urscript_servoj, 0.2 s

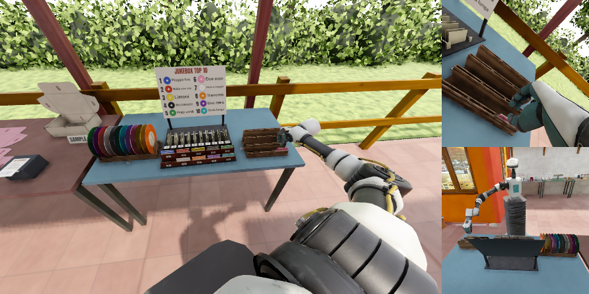R joints -4 69 78 57 -40 21, 423 -678 105, 6 -3 -100, 90 -42 7, 13, tips 15 33 124, 24 60 125, 7 61 125, -10 40 66, -21 39 59. Torso joints 355. Base. Head -32 43. Camera 76 -50 680, 60 -38 -70, -52 -85 1
servoj([-0.0767, 1.2082, 1.3564, 0.9974, -0.7023, 0.3616])
rq_move(221)
set_thumb([0.015, 0.033, 0.124])
set_index([0.024, 0.060, 0.125])
set_middle([0.007, 0.061, 0.125])
set_ring([-0.010, 0.040, 0.066])
set_little([-0.021, 0.039, 0.059])
set_torso([0.355])
set_base([0.000, 0.000, 0.0000])
set_head([-0.5498, 0.7513])

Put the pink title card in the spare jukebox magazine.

servoj([-0.0278, 1.1675, 1.2424, 1.0623, -0.6816, 0.2083])
rq_move(220)
set_index([0.024, 0.061, 0.125])
set_base([0.000, 0.000, -0.0005])
